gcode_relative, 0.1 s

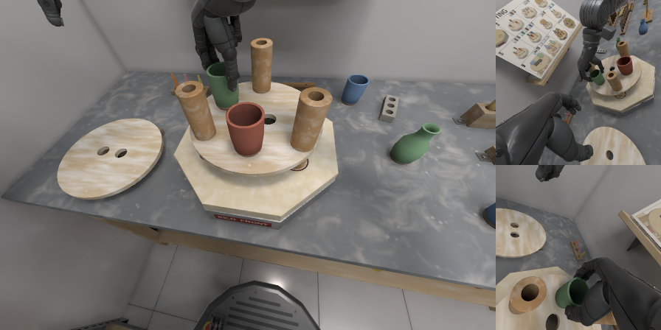R 547 132 192, 0 0 -100, 71 70 0, 45, tips 16 13 124, 24 73 125, 7 73 125, -10 43 56, -22 42 51. L 449 342 302, 0 0 -100, -77 64 0, 68, tips 14 -5 124, 24 -88 126, 7 -89 126, -10 -40 66, -21 -39 59. Base. Camera 250 19 361, 54 15 -83, 18 -98 -6

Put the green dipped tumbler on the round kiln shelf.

T1 G91 G1 X0.1 Y0.0 Z-0.3 A0.0 B0.0 C0.0 S46.6
T1 M100 (thumb) -0.1 -1.6 -0.1
T1 M100 (index) -0.1 1.5 0.0
T1 M100 (middle) 0.0 1.5 0.0
T2 G91 G1 X0.0 Y0.0 Z0.0 A0.0 B0.0 C0.0 S68.9
